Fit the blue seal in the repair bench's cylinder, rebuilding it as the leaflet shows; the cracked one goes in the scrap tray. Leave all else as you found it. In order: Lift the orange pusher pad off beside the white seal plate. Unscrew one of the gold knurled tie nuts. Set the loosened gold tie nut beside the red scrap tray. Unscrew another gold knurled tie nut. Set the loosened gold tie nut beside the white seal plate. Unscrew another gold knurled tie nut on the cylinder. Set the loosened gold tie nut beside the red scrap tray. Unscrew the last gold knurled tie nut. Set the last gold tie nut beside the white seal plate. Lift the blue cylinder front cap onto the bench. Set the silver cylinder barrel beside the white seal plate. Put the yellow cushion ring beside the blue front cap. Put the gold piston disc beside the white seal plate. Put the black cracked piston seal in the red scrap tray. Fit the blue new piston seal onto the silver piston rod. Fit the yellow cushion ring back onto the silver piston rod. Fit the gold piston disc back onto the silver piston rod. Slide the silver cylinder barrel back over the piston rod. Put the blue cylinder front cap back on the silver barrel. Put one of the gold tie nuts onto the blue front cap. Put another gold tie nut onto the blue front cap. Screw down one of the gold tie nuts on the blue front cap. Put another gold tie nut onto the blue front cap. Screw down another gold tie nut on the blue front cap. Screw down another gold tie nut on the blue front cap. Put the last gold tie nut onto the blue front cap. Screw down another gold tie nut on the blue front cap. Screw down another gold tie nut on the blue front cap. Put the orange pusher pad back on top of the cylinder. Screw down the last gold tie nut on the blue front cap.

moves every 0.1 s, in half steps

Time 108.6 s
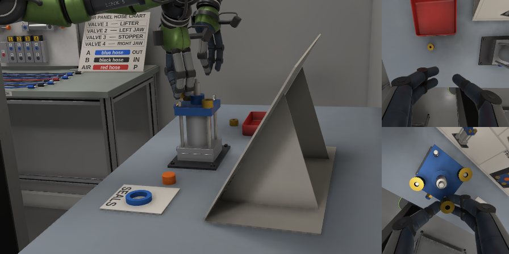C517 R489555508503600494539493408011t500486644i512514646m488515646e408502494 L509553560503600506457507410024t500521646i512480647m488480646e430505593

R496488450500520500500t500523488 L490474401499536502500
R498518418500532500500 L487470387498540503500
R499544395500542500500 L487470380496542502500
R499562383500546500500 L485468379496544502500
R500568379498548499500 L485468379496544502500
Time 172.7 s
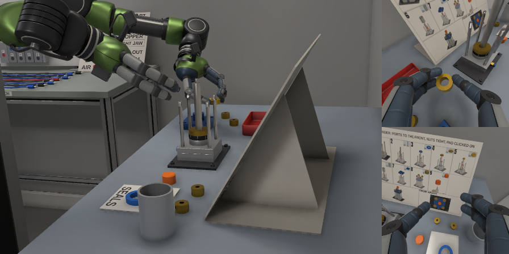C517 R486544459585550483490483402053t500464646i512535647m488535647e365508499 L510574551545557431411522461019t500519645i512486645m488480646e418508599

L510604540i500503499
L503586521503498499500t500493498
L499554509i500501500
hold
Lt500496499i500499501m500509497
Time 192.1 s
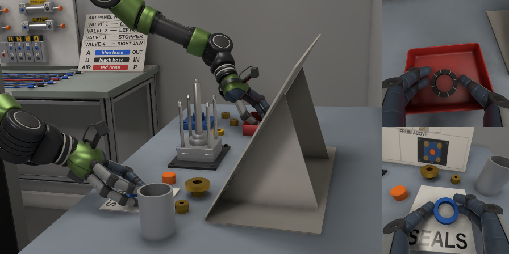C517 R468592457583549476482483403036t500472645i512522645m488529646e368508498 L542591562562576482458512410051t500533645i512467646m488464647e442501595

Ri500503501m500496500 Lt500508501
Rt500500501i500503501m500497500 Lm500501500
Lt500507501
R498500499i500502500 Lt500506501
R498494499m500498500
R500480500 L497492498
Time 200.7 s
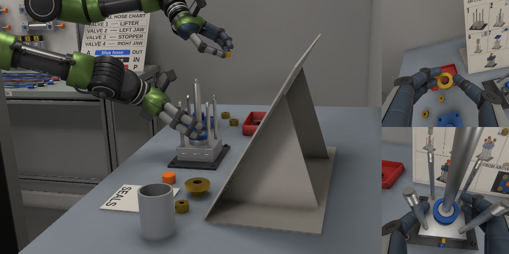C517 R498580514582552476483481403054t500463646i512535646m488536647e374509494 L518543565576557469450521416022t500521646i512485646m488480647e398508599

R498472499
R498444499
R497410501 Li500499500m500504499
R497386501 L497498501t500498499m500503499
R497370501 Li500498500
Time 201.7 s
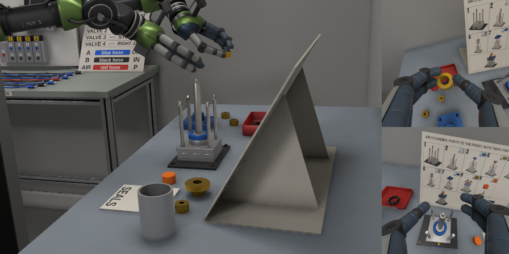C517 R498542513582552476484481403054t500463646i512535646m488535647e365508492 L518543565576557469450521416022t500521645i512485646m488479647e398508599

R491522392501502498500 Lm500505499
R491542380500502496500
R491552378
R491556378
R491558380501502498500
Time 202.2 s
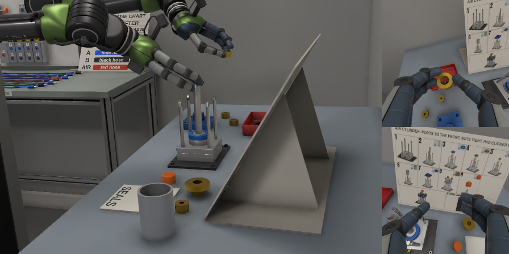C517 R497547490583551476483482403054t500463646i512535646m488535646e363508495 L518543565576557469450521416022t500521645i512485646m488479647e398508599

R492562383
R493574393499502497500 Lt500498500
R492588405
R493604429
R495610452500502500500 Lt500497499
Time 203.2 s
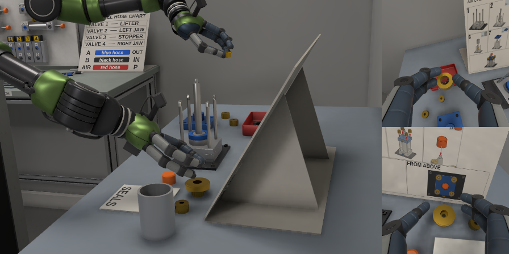C517 R496581462583550475482483403054t500463646i512535646m488535646e378509491 L518543565576557469450521416022t500521645i512485646m488479647e398508599

R497500501
hold
hold
R500514500
R502528501
R501534503
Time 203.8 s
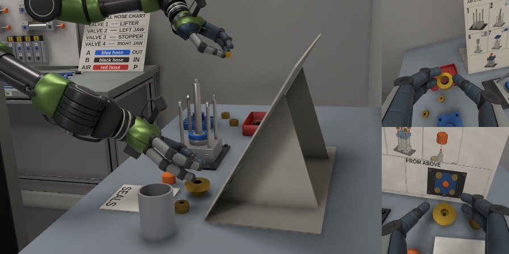C517 R496584462583550475482483403054t500463646i512535646m488535646e379508491 L518543565576557469450521416022t500521645i512485646m488479647e398508599

R499530502
R497526501
R497524501
R497516501
hold
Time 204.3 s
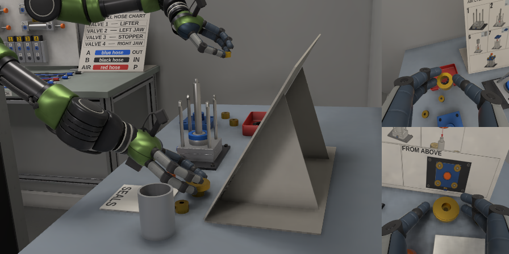C517 R496590462583550475482483403054t500463646i512535646m488535646e383508489 L518543565576557469450521416022t500521645i512485646m488479647e398508599

hold
Rt500504500i500496500m500496500
Rt500511500i500490501m500489501
Rt500504499i500498500m500498500
Rt500502500i500498500m500499500
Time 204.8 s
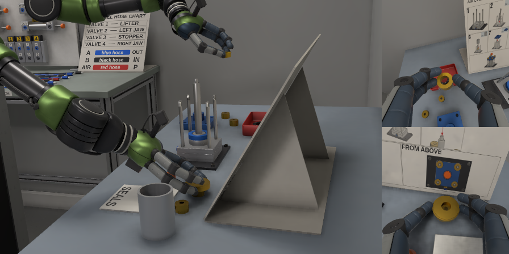C517 R496590462583550475482483403043t500469646i512529647m488531647e383508489 L518543565576557469450521416022t500521645i512485646m488479647e398508599

Rt500502500i500499500m500498500
Rt500506499i500495499m500495499
Rt500509498i500493499m500492499
Rt500510498i500493499m500491499
Rt500508498m500491498
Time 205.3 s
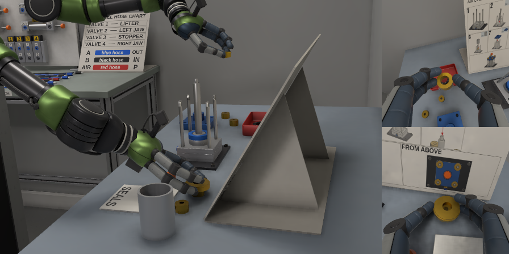C517 R496590462583550475482483403037t500472645i512523646m488531647e383508489 L518543565576557469450521416022t500521645i512485646m488479647e398508599

Rt500508498i500497499m500489498
Ri500498499
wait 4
R500492500
R498482499
R497468501
R497458501
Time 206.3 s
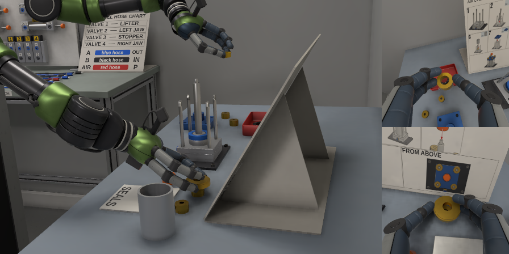C517 R496588462583550475482483403036t500473645i512520645m488531647e382508489 L518543565576557469450521416022t500521645i512485646m488479647e398508599

R496466502
hold
hold
hold
hold
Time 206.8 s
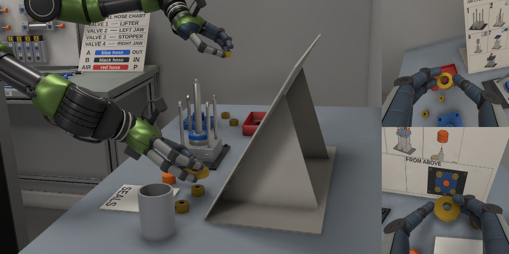C517 R496584462583550475482483403036t500473645i512520645m488531647e379508491 L518543565576557469450521416022t500521645i512485646m488479647e398508599

hold
R496468507
R494438517
R486414548
R479408577500498500500
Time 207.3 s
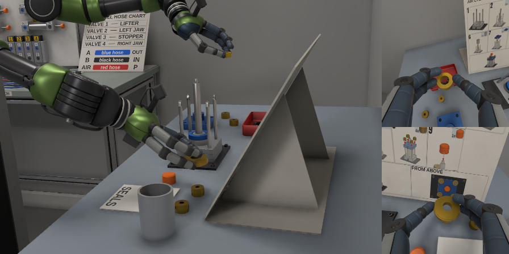C517 R495576465583550475482483403036t500473645i512520645m488531647e374509493 L518543565576557469450521416022t500521645i512485646m488479647e398508599

R473410601
R475410610500496500500
R481412614
R493412614500496500500
R505414615502496501500
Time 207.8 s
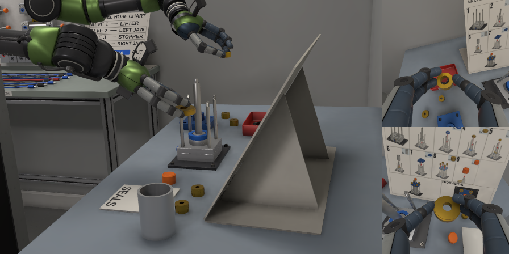C517 R491559485583551476483483403036t500473645i512520645m488531647e358507495 L518543565576557469450521416022t500521645i512485646m488479647e398508599

R515416614502496501500
R525416613502496501500
R528426608
R523464586500496500500
R514506559
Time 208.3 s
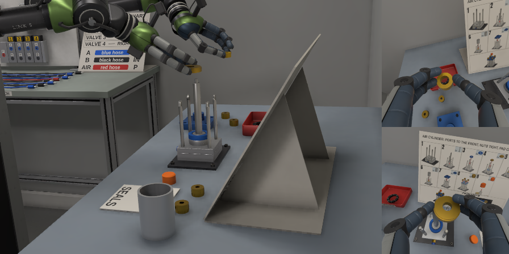C517 R496542511583552479486483403036t500473645i512520645m488531647e362508491 L518543565576557470450521416022t500521645i512485646m488479647e398508599

R505524529
hold
R498504503
hold
hold
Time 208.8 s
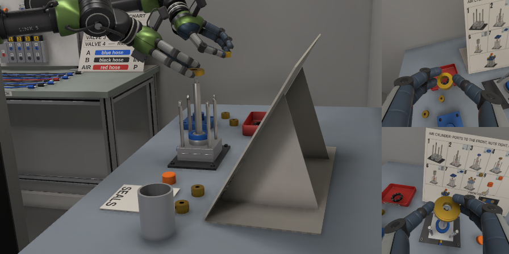C517 R497545514583552479487483402036t500473645i512520645m488531647e364508491 L518543565576557469450521416022t500521645i512485646m488479647e398508599

hold
hold
R502508497498500499500
R506518494498500496500t500507499m500488497
R506530494
R504534498
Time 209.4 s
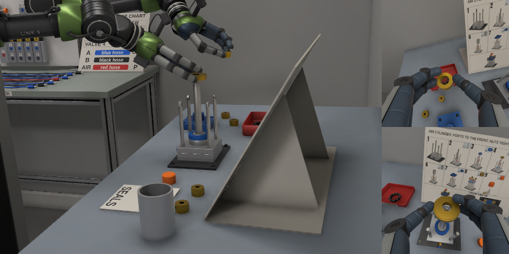C517 R498549514584550479486482403036t500472645i512520645m488530647e365508492 L518543565576557469450521416022t500521645i512485646m488479647e398508599

R500534500
R498536499
R496554500
R497572501
R497592501
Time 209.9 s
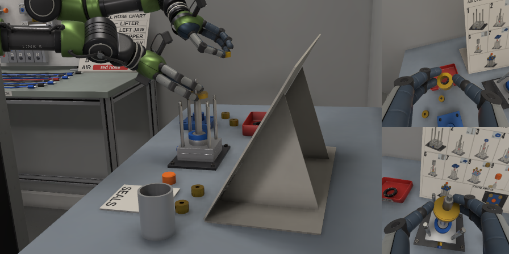C517 R498560514584550479486482403036t500472645i512520645m488530647e366508492 L518543565576557469450521416022t500521645i512485646m488479647e398508599

R497600501
R497594501
R496580500
R496558500
R497544501t500506499i500497500m500492499
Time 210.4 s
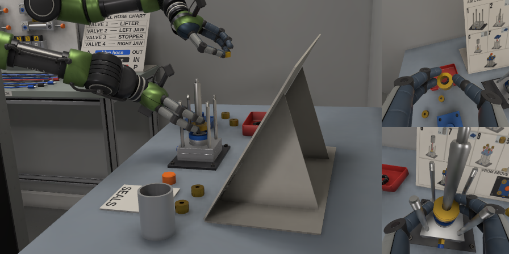C517 R498577514584550479486482403038t500471646i512524645m488530646e372509493 L518543565576557470450521416022t500521645i512485646m488479647e398508599

R497524501t500503500i500499500m500498500
Rt500500499i500501500m500501500
Rt500499500i500502500m500502500
Rt500497500i500503500m500503500
Rt500496500i500503500m500504500
Rt500494500i500507501m500505500
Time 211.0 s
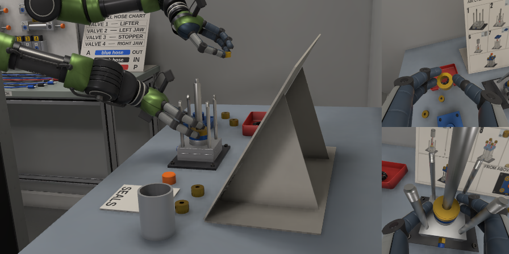C517 R498579514584550479486482403046t500468646i512528645m488534647e374509493 L518543565576557469450521416022t500521645i512485646m488479647e398508599

Ri500508501m500502500
Ri500508501
Rt500499500i500503501m500499500
hold
Ri500499500
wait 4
R498494499
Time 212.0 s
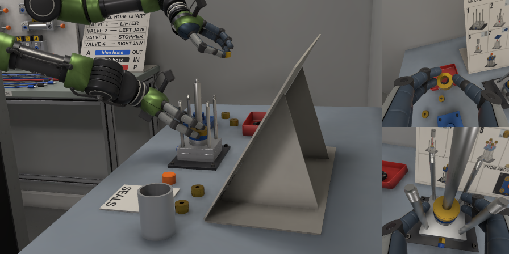C517 R498579514584550479486482403054t500464646i512535647m488535647e374509493 L518543565576557469450521416022t500521645i512485646m488479647e398508599

R500470500
R500440500
R500402500
R497378501
R496362500
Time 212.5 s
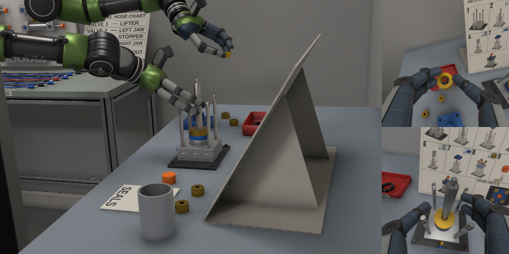C517 R498563514584551479487482403054t500464646i512535647m488535647e368509492 L518543565576557469450521416022t500521645i512485646m488479647e398508599

R498360496 L495498497
R497368486503504507500 L489500476502508501500
R494390468506508516500 L478500453502518501500
R486440434512512526500 L469500423501530498500
R478492400516514534500t500496500i500504500m500504500 L460500403501536498500
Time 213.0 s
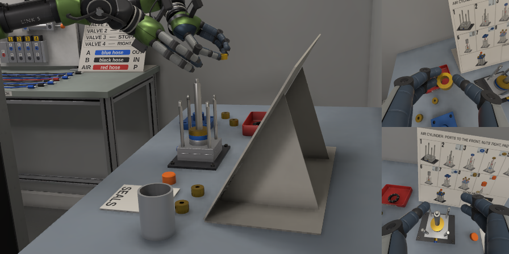C517 R497541507577560478484485402055t500464646i512535647m488535647e365508492 L514543556572558462441522422022t500521645i512485646m488479647e398508600

R474528378518516538500t500495500i500505500m500505500 L454500390501542498500
R473540371517518540500 L450498385500544500500
R473544368517518540500 L450498382500544500500
R473546368517518540500 L450500382500544500500
R473546368519518541500 L451500383500544500500
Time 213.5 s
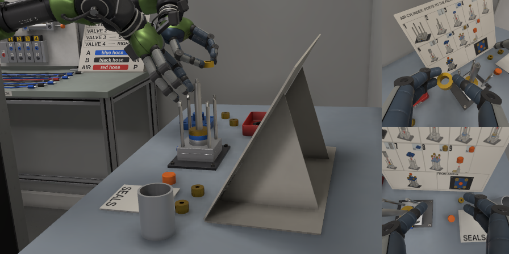C517 R491551480554582480476493403064t500459646i512540647m488540647e371509494 L504544531558558442420523444022t500521645i512485646m488479647e403509600

R473546368517518540500 L454500390500542500500
R475544369517518540500 L460500407500536500500
R473546368517518540500 L468498427500528500500
R473544368519518541500 L480498456498518499500
R473544368516518541500 L489498481
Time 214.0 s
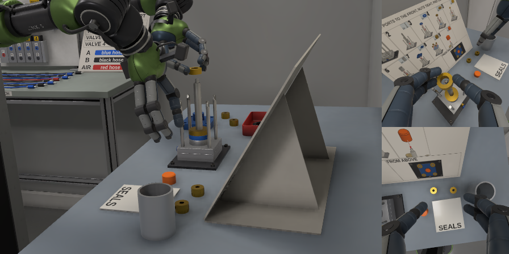C517 R485561452526596488465498406064t500459646i512540647m488540647e387507486 L497544514544557431410523462022t500521645i512485646m488479647e410509597

R473544371517516540500
R475542377516516539500 L497498501
R478536393514514533500
R482528417512512526500
R488516449
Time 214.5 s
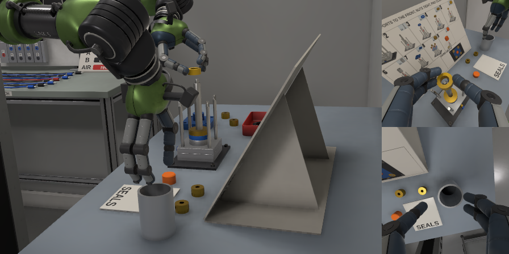C517 R480570429501600498456498410064t500459646i512540647m488540647e404500469 L497544514543557430410523463022t500521645i512485646m488479647e410509597

R492506478502504508500
hold
R499496502
hold
hold
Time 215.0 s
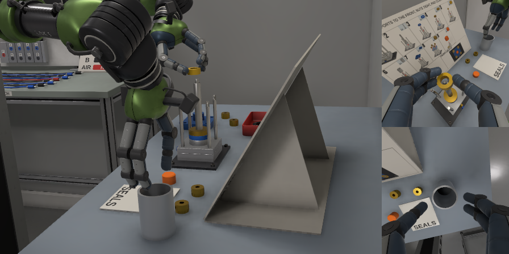C517 R480570427499600498455498411064t500459646i512540647m488540647e406499466 L497544514543557430410523463022t500521645i512485646m488479647e410509597

hold
hold
R501500503 L499498502
hold
hold
hold
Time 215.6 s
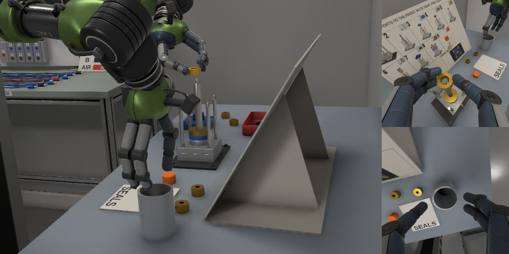C517 R480570427499600498455497411064t500459646i512540647m488540647e407498466 L497544514543557430410523463022t500521645i512485646m488479647e410509597

R498514503 L504510500
R498528503500498500500 L508520498
R498536503 L508528498
R499532502 L503532499
R498530503 L499532502
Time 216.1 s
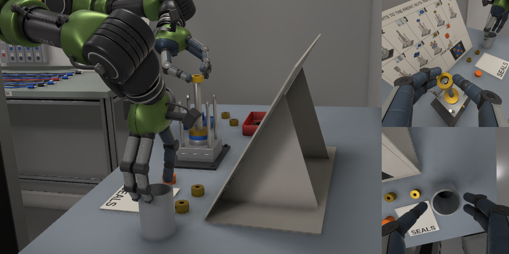C517 R480576427498600498456498410064t500459646i512540647m488540647e408498465 L499549513543557430410523463022t500521645i512485646m488479647e412508596

R496526502t500504500i500496500m500496500 L496534502
R496516502t500505500i500495500m500495500 L496548502
R499506502t500505500i500495500m500495500 L499566502
Rt500505500i500495500m500495500 L499584502
R499500502t500505499 L499592502
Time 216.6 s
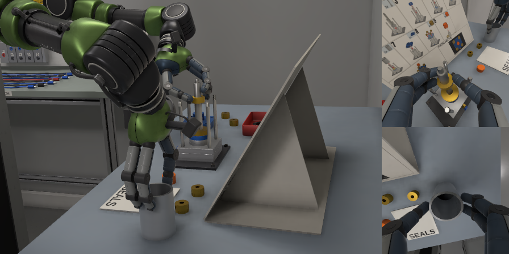C517 R480579427499600498456498410053t500465646i512535647m488535647e408497465 L498562513543557430410523463022t500521645i512485646m488479647e413508595

Rt500517496i500487498m500487498 L498586503
Rt500528490i500478494m500478494 L498572503
Rt500529490i500477494m500477494 L498552503
R499496502t500525493i500478495m500478495 L499534502t500498500m500504499
R499490502t500520495i500482496m500482496 L497518501t500499500m500501500
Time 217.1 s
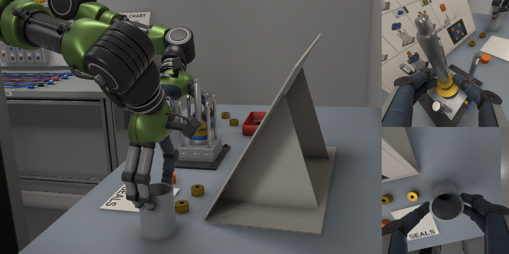C517 R480579427499600498456497410048t500468644i512534646m488533647e408497465 L498574513543557430410523463022t500521645i512485646m488479647e417508594

R499482502t500517496i500484497m500485497 Lt500501500i500499500m500499500
R499466502t500515497i500486498m500486498 Lt500502500i500497500m500498500
R499458502t500514497m500487497 Lt500503500i500496500m500496500
R499464502t500513498i500487498m500488498 Lt500504500i500495500m500495500
R496478502i500488498 Li500493501m500497500
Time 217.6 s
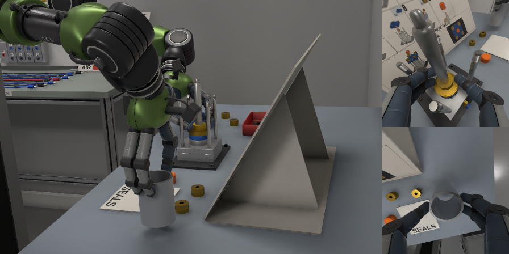C517 R480573427499600498456497410049t500467645i512534647m488533647e407498466 L498575513543557430410523463031t500525646i512480646m488475647e417508593

Rt500512498m500489498
Ri500489498m500490498 L499494502i500495501
R499498502t500512498i500490498 L501470503i500494501
Rt500511498m500491498 L501436503
L501400503i500493500
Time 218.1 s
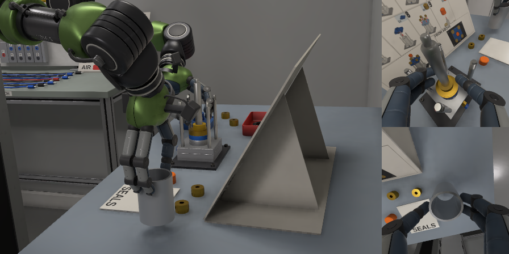C517 R480573427499600498456498410050t500466645i512533647m488533647e407498466 L498570513543557430410523463033t500526646i512478647m488474647e415508594

L502374501i500493500
L501358503
Rt500512498 L498362506499498502500i500501500
L498406525505490508500
L499460547510480518500t500501500i500501500m500499500
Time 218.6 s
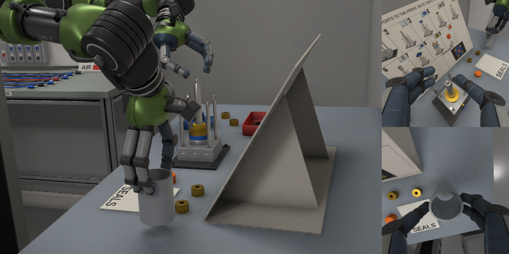C517 R480573427499600498456498410050t500466645i512533647m488533647e407498466 L498545515544559433411522460036t500526646i512474647m488474647e411508596

L498508565515472524500
L499530575518466528500
L500542578519466529500
L499544580518464531500
L500544578518464531500
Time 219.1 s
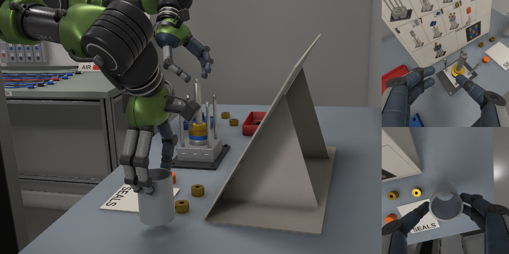C517 R480573427499600498456498410050t500466645i512533647m488533647e407498466 L499551529544575450418511444037t500527646i512473647m488474647e407509598

L500544578519464529500
L500546578519466529500
L501546579521466530500
L501546579521466530500
L501544579521464530500
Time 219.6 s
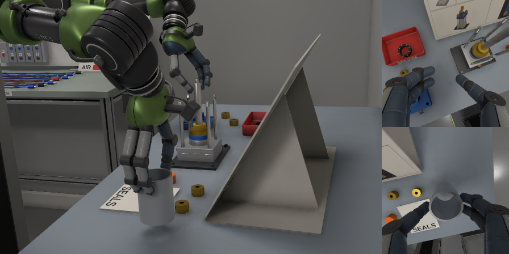C517 R480573427499600498456498410050t500466645i512533647m488533647e407498466 L499562548534590475435503424037t500527646i512473647m488474647e407509598

L501544579519464529500
L502544578519464529500
L502546578519464529500
L500546578519466529500
L501546577519466529500
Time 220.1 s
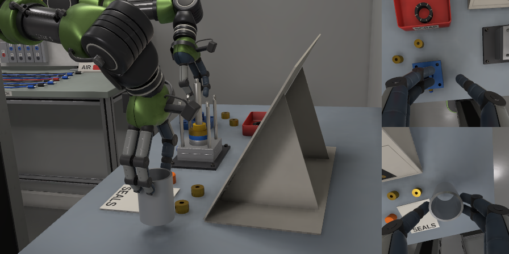C517 R480573427499600498456498410050t500466645i512533647m488533647e407498466 L499572565518598495456503410037t500527646i512473647m488474647e411508598

L502544575519468529500
L501538565517472525500
L503528552514476519500
L500516533
L499506516504492505500
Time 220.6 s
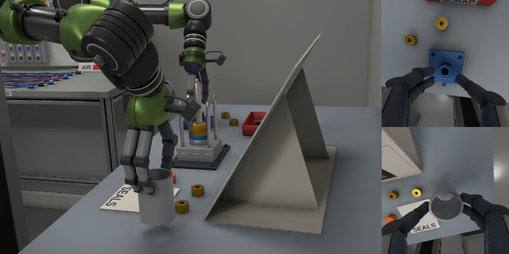C517 R480573427499600498456497410050t500466645i512533647m488533647e407498466 L500579577502600506472507404037t500527646i512473647m488474647e418508598

hold
hold
hold
hold
R504484527 L497516501
R512468555498498499500 L497532501
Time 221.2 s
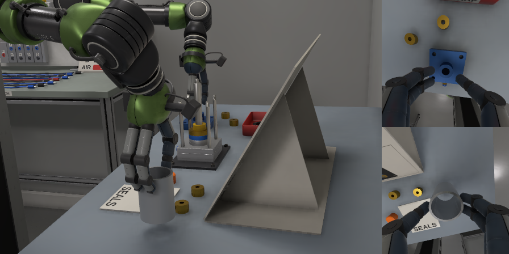C517 R480572429499600498456498410050t500466645i512533647m488533647e407498466 L499581577502600507473507404037t500527646i512473647m488474647e418508598

R518452590498494499500 L497540501
R522440609498494499500 L499534502
R524434622500492500500 L499530502
R524432625500492500500 L499526502t500495500i500504500m500505500
R523432627500492500500 L499518502i500505500m500506500
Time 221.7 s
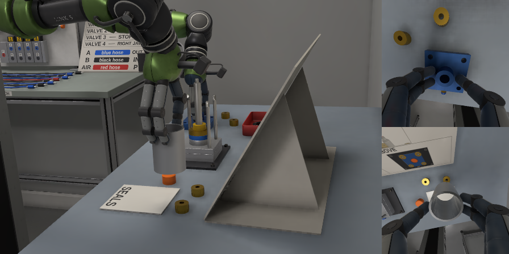C517 R485559453499600496460496408050t500466645i512533647m488533647e402503477 L499588577502600507473507404033t500525646i512475647m488476647e420508598

R526432626500492500500 Lt500495500i500505500m500506500
R525432628 L497504501t500499500i500505500m500506500
R526430626503494499500 Li500505500
R525430628503492499500 Lt500494498i500503499m500505498
R526432626502492501500
